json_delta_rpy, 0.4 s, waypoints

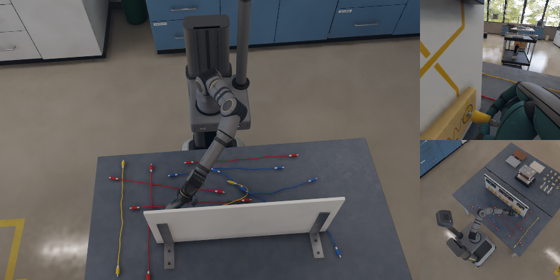R 662 -177 67, 64 1 -77, 0 -100 -1, 4, tips 15 25 91, 15 46 93, 5 38 52. Base. Camera 1232 -1 1574, -54 -1 -84, 4 100 -3

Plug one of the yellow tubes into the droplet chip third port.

{"arm": {"position": {"x": 4.0, "y": 1.1, "z": 0.4}, "rotation": {"roll": -0.1, "pitch": -0.7, "yaw": -0.7}, "grip": 0.00, "thumb": {"thumb_x": 0.5, "thumb_y": 11.1, "thumb_z": -4.1}, "index": {"index_x": 3.0, "index_y": -12.0, "index_z": -8.0}, "middle": {"middle_x": 0.0, "middle_y": 0.0, "middle_z": -0.1}}, "base": {"forward": 0.0, "left": 0.1, "turn_left": 0.0}}
